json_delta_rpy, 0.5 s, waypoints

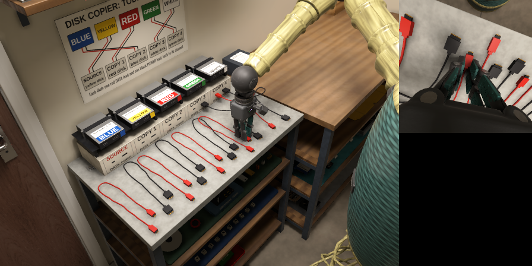R 552 -308 22, 1 1 -100, 40 91 1, 14. Camera 310 626 861, 31 -69 -65, -93 -35 -7

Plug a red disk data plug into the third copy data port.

{"arm": {"position": {"x": 7.4, "y": -2.2, "z": 30.4}, "rotation": {"roll": 0.1, "pitch": -0.1, "yaw": -8.7}, "grip": 0.00}}
